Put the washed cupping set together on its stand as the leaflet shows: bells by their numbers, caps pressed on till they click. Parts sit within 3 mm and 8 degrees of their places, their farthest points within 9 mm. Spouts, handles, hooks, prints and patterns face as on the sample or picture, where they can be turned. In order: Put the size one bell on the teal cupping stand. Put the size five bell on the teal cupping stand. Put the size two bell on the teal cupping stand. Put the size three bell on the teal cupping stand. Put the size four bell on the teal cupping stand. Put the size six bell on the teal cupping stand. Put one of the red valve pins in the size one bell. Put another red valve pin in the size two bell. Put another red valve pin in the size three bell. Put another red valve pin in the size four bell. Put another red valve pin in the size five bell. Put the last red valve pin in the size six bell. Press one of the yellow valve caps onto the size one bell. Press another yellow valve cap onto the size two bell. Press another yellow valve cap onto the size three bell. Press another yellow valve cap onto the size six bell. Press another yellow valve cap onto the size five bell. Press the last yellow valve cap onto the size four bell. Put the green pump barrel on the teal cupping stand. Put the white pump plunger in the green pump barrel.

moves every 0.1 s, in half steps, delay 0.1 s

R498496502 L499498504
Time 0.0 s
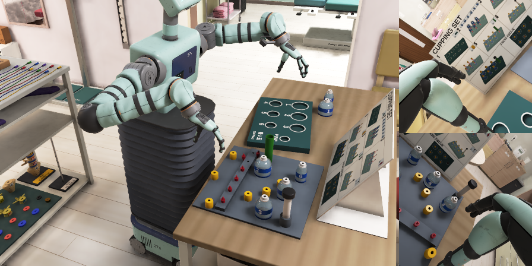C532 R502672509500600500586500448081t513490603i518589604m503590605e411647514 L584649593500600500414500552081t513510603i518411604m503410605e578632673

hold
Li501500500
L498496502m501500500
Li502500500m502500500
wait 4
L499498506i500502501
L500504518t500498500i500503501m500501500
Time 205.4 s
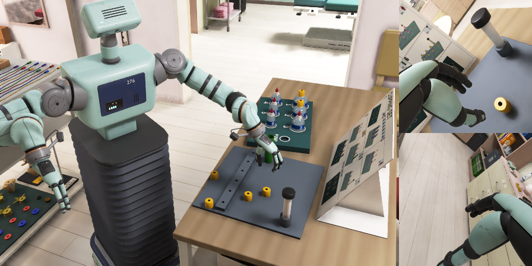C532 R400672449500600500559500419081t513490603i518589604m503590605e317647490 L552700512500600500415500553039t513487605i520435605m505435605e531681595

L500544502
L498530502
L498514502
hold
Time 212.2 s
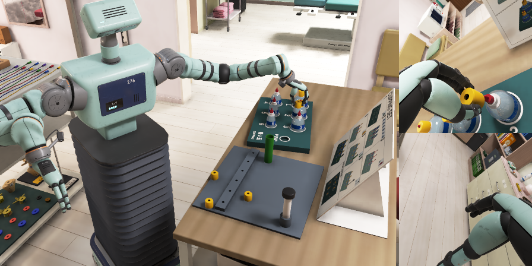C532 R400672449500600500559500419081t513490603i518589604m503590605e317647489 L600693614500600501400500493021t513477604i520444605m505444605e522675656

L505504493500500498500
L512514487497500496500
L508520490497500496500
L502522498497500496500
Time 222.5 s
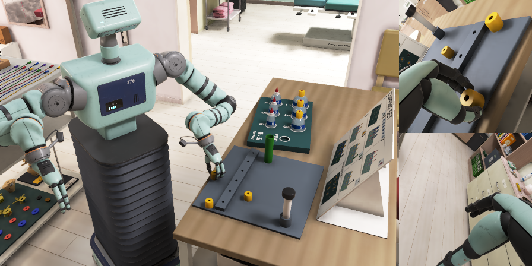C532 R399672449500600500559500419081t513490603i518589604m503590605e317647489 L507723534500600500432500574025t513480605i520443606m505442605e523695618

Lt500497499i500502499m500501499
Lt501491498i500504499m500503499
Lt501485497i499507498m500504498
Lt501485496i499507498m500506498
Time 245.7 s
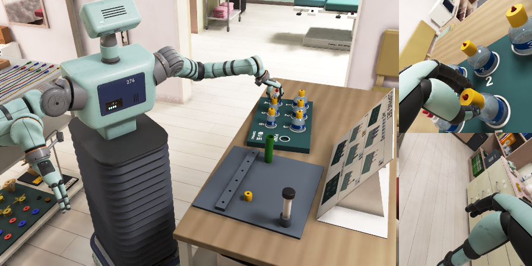C532 R399672449500600500559500419081t513490603i518589604m503590605e317647489 L581705645504600499401504485020t511478604i521445606m505445605e492680677

L498488500t502484496i498511497m500507498
Lt502484496i498510497
Lt502484496m499506498
Li498509497
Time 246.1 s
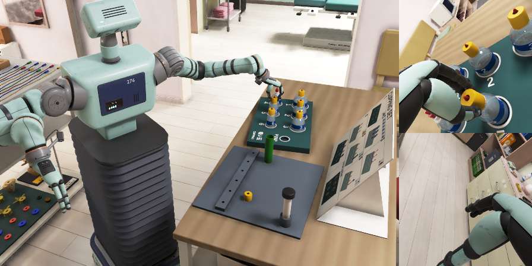C532 R400672449500600500559500419081t513490603i518589604m503590605e317647489 L581703645504600499401504485020t511479605i521446606m506446605e493679677

Lt501485496
Lt502482495i499510497m500507497
L498502502t502479493i498511496m500508496
L498506502
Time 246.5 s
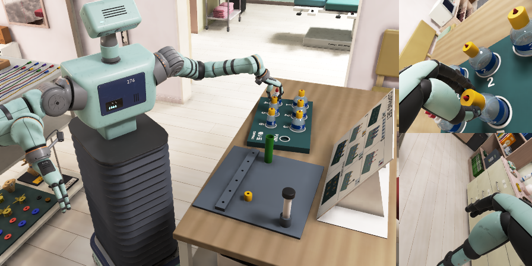C532 R400672449500600500559500419081t513490603i518589604m503590605e317647489 L581703645504600499401504485020t511479604i521446606m505446605e493679677

L498504500t502479493
L498502500t502484496i499509498m500507498
Lt501495499i500503499m500503499
Lt500501500i500500499m500501500
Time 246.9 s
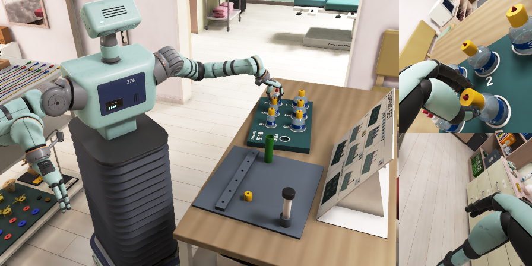C532 R400672449500600500559500419081t513490603i518589604m503590605e317647489 L581705645504600499401504485020t510478604i521445606m505445605e492680677

Lt500502500i499499500m500499500
Lt500502500i500498500m500498500
Lt500502500i500498500m500498500
Lt501505500i500493500m500494500
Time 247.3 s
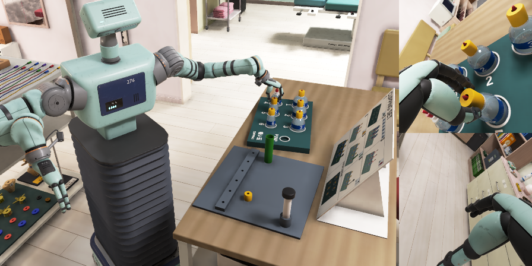C532 R400672449500600500559500419081t513490603i518589604m503590605e317647489 L581705645504600499401504485025t510481604i521443606m505443605e492680677

hold
Lt502502500i499496500
hold
L500494502
L500484502
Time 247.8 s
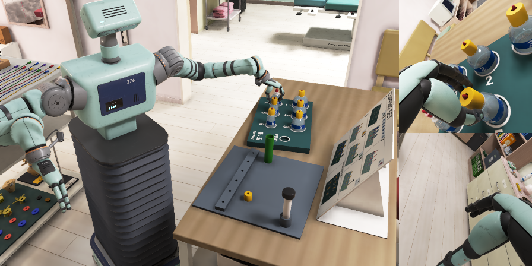C532 R400672449500600500559500419081t513490603i518589604m503590605e317647489 L581705645504600499401504485034t512484604i520437606m505438605e492680677

L498474500
L496470499503500495500
L494474499504500491500
L496484499503500493500
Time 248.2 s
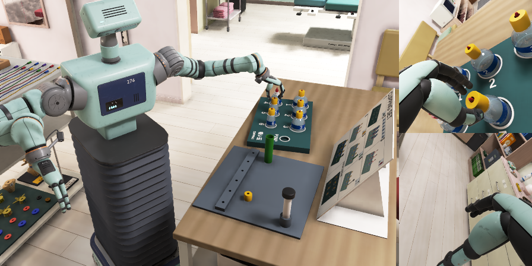C532 R400672449500600500559500419081t513490603i518589604m503590605e317647489 L581701645505600500401505485034t512484604i520437606m505438605e493678678

hold
hold
Lt500497500i500504500m500503500
L498496502t500495500i500506500m500505500
Li500506500m500505500
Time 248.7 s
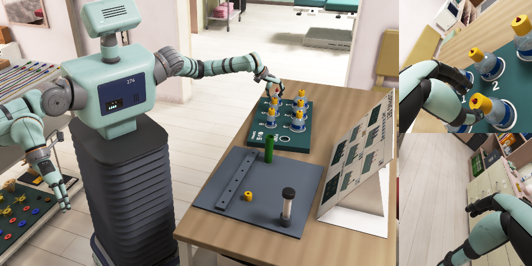C532 R400672449500600500559500419081t513490603i518589604m503590605e317647489 L580699645508600501401508485033t512484604i520438606m505438605e492678678

Lt500496500i500506500m500505500
Lt500496500i500506500m500505500
Li500506500m500505500
Lt500496500i500507499m500506499
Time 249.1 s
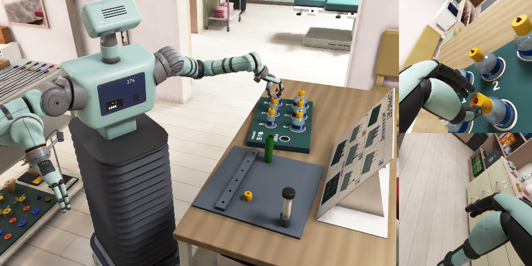C532 R400672449500600500559500419081t513490603i518589604m503590605e317647489 L580699645508600501401508485020t513478604i520446606m505445606e492678678

Lt500496500m500506499
Lt500496500i500503500m500505500
Lt500496500
Lt500496500
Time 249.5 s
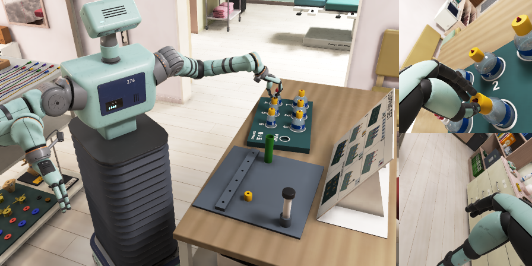C532 R400672449500600500559500419081t513490603i518589604m503590605e317647489 L580699645508600501401508485009t513474604i520453605m505452605e492678678

Lt500499500
L498498500t500496499i499502499m500502499
L498502500t500498500i500500499m501500500
L498506500t500497499i500501499m500501499
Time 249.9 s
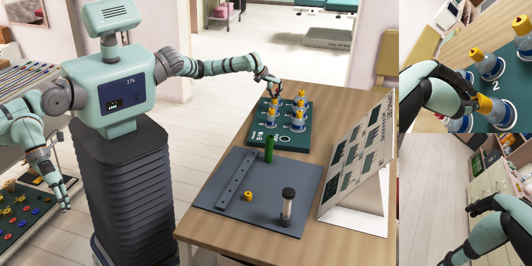C532 R400672449500600500559500419081t513490603i518589604m503590605e317647489 L580699645508600501401508485005t513471604i520453605m505453605e492678678

L498506502t501495498i500502499m500502499
L500508502t501492497i499504499m500504498
L500512502t501492497
L503516504t500493498i499503499m500503499
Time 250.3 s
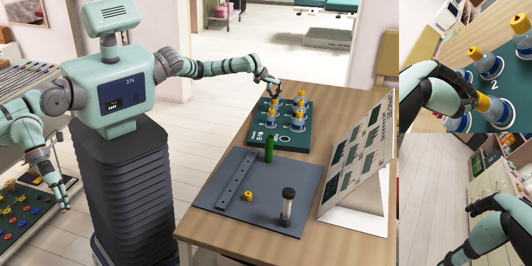C532 R399672449500600500559500419081t513490603i518589604m503590605e317647489 L580700645508600501401509485000t514466603i519456604m505456604e492679678

L505518503
L507522503t500495499
L507524505t500496499i500502499
L507526505t500497499m500499500
